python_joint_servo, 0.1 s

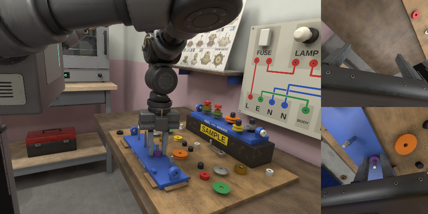R joints 103 28 -113 125 -70 0 -80, 425 -191 45, 0 0 -100, 100 -9 0, 28. L joints 124 28 -127 99 -66 27 117, 546 261 175, 0 0 -100, -64 -77 0, 110. Torso joints 719. Camera 271 -692 316, 29 92 -26, 96 -29 5
right.servo_j([1.798, 0.483, -1.968, 2.178, -1.222, 0.004, -1.398])
right.gripper.move(0.028)
left.servo_j([2.168, 0.486, -2.221, 1.726, -1.149, 0.466, 2.040])
left.gripper.move(0.110)
torso.move(0.719)

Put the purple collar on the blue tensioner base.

right.servo_j([1.798, 0.483, -1.968, 2.180, -1.222, 0.002, -1.396])
right.gripper.move(0.038)
left.servo_j([2.169, 0.486, -2.221, 1.727, -1.149, 0.466, 2.040])
